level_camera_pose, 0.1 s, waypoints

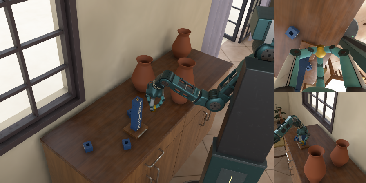R 136 955 1095, 1 100 0, 68 0 -73, 22, tips 0 -18 151, 17 10 151, -17 10 151. Base. Camera 1094, 3 61 79, 100 -5 0
R534739524501600500568500427022t500500500i500500500m500500500 B500500500

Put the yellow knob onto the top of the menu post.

R532732523502600500570499429007t500525486i469482477m531482478 B501500500
